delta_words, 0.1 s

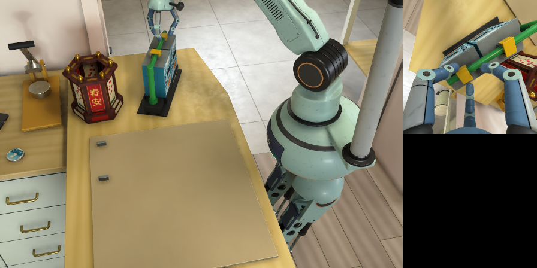R -137 836 1357, -2 98 -21, -94 -9 -34, 47, tips 0 -32 147, 27 16 147, -27 16 147. Base. Camera 1046, 0 70 71, 100 -1 0

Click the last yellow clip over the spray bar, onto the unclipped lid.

R down 11 tipaway 0 close 1t500500500i500500500m500500500 B500500500
